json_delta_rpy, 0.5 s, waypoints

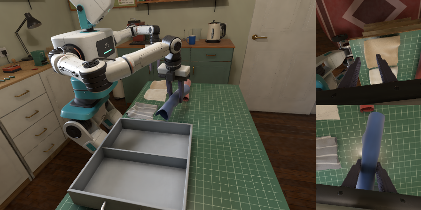R 535 -180 122, 6 17 -98, 95 -32 0, 40. L 345 286 110, -1 -20 -98, 100 -6 0, 45. Base. Camera 589 -904 508, -17 85 -50, 98 17 -5

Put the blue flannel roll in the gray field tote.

{"right": {"position": {"x": -38.8, "y": -84.4, "z": 22.8}, "rotation": {"roll": 0.0, "pitch": 0.2, "yaw": -32.9}, "grip": 0.27}, "left": {"position": {"x": -0.1, "y": 0.1, "z": 0.1}}, "base": {"forward": -0.1, "left": 0.0, "turn_left": 0.0}}
